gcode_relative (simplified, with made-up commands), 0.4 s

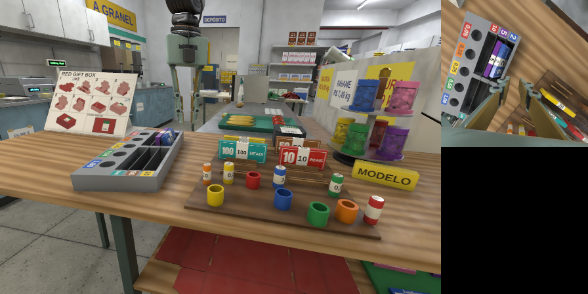R 826 -240 137, 0 1 -100, 48 -88 -1, 26. Camera 189 -479 275, 92 17 -34, 20 -98 4

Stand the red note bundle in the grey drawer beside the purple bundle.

G91 G1 X-7.3 Y-91.9 Z0.1 A-0.4 B0.1 C14.9 S26.4
